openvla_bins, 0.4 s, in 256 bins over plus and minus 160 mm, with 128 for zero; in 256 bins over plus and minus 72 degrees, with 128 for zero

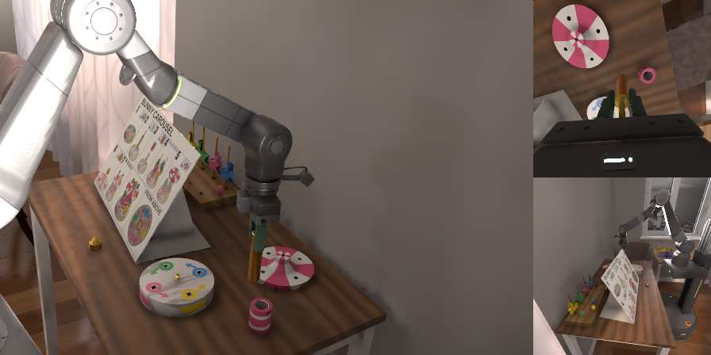R -20 129 1085, -9 89 45, 28 46 -84, 25. Base. Camera 1570, 10 -89 -45

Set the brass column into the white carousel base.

50 102 126 130 110 119 0 128 128 128
